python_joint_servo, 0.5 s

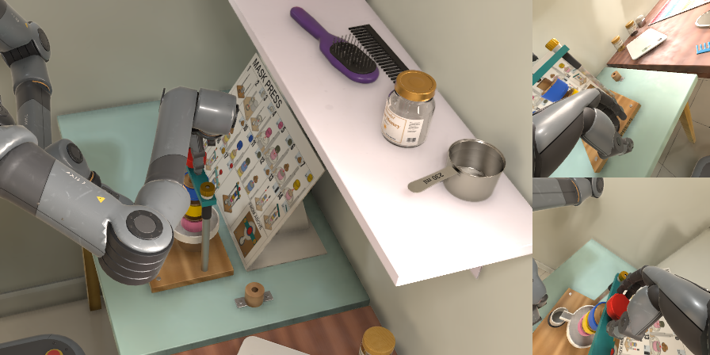R joints 51 58 -60 120 82 -54 -17, 479 -30 258, 0 0 -100, 13 99 0, 52, tips 17 12 124, 27 81 125, 6 81 124, -13 40 66. L joints 25 32 -92 116 -14 -73 80, 307 -59 81, -1 0 -100, -91 42 1, 34, tips 17 -21 124, 26 -72 125, 6 -72 125, -13 -40 66. Torso joints 763. Base. Camera 139 -1202 1350, 29 67 -68, 94 -32 8
right.servo_j([0.892, 1.010, -1.042, 2.100, 1.439, -0.947, -0.292])
right.gripper.move(0.052)
right.move_thumb(0.017, 0.012, 0.124)
right.move_index(0.027, 0.081, 0.125)
right.move_middle(0.006, 0.081, 0.124)
right.move_ring(-0.013, 0.040, 0.066)
left.servo_j([0.434, 0.558, -1.608, 2.029, -0.237, -1.278, 1.392])
left.gripper.move(0.034)
left.move_thumb(0.017, -0.021, 0.124)
left.move_index(0.026, -0.072, 0.125)
left.move_middle(0.006, -0.072, 0.125)
left.move_ring(-0.013, -0.040, 0.066)
torso.move(0.763)
base.move(0.000, 0.000, 0.000)

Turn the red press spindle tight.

right.gripper.move(0.024)
right.move_thumb(0.017, 0.027, 0.122)
right.move_index(0.026, 0.072, 0.124)
right.move_middle(0.006, 0.072, 0.123)
right.move_ring(-0.013, 0.040, 0.063)
left.move_index(0.025, -0.072, 0.125)
left.move_middle(0.006, -0.073, 0.125)
